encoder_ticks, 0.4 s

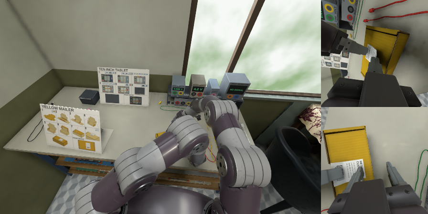R joints -6 40 37 61 37 46 -134, 531 -44 87, 0 44 -90, 92 35 17, 68. L joints -56 53 6 107 88 -48 -107, 434 -70 83, 72 26 -64, -60 -23 -76, 0. Torso joints 674. Base. Camera 23 6 791, 69 7 -72, 10 -100 0
1982,2498,2464,2745,2468,2575,526,68,1409,2655,2120,3261,3048,1502,830,0,674,0,0,2048

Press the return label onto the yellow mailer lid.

1981,2502,2464,2742,2469,2572,525,68,1410,2655,2119,3260,3049,1502,827,16,674,0,0,2048
